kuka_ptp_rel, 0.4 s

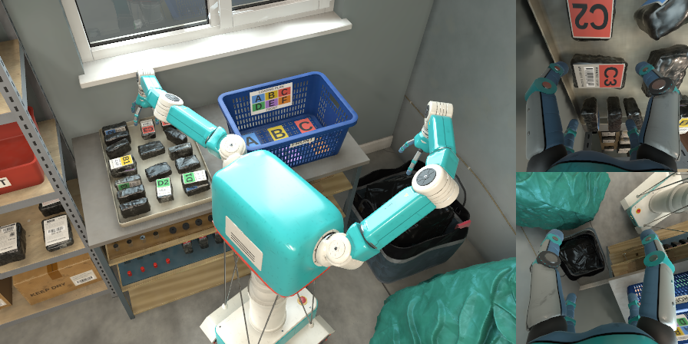R joints 136 50 -115 73 -44 89 121, 509 -195 339, 0 0 -100, -12 99 0, 126, tips 0 -73 123, 72 0 123, 0 72 123, -72 0 123. L joints 111 127 -142 41 -71 79 -138, -1 872 111, -19 7 -98, 38 -92 -14, 118, tips 0 65 123, 66 0 123, 0 -66 123, -66 0 123. Torso joints 336. Base. Camera -585 -640 1447, 43 51 -75, 77 -64 0

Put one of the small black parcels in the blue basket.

L: PTP_REL {A1 2.19, A2 -0.13, A3 -3.04, A4 -0.28, A5 0.49, A6 -1.07, A7 -0.40}
L: GRIP(117.6)
